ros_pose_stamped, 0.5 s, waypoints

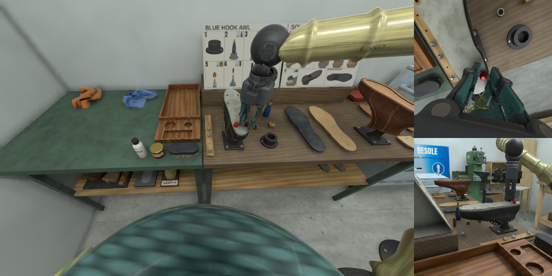R 528 -87 166, 0 0 -100, -46 -89 0, 21. Camera 128 10 501, 66 9 -75, 13 -99 0
pose: {position: {x: 0.5282, y: -0.0874, z: 0.1658}, orientation: {x: 0.972, y: -0.237, z: -0.002, w: 0.000}}
gripper: {position: 0.0208}

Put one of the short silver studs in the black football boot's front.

pose: {position: {x: 0.4986, y: -0.0017, z: 0.1822}, orientation: {x: 0.999, y: 0.055, z: -0.001, w: 0.000}}
gripper: {position: 0.0289}
